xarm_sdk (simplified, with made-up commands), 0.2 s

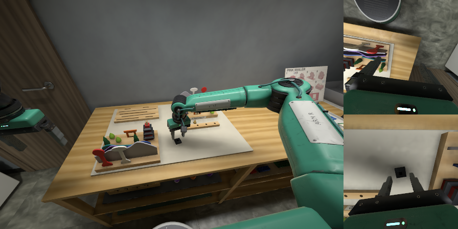R 552 -116 65, -1 0 -100, -18 98 0, 50. L 432 365 255, 0 0 -100, 0 100 0, 110. Base. Head -9 39. Camera 139 -12 565, 76 -12 -63, -16 -99 0
right.set_servo_cartesian([552.1, -116.0, 65.1, 179.8, -0.4, -169.4])
right.set_gripper_position(385)
left.set_servo_cartesian([431.5, 364.7, 254.7, -179.8, 0.1, -179.9])
left.set_gripper_position(850)
base.move(0.0, 0.0, 0.0)
head.move(-9.2, 39.0)

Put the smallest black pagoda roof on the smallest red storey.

right.set_servo_cartesian([552.4, -117.4, 57.9, 179.8, -0.4, -169.4])
left.set_servo_cartesian([431.5, 364.3, 255.0, -179.9, 0.1, -179.9])
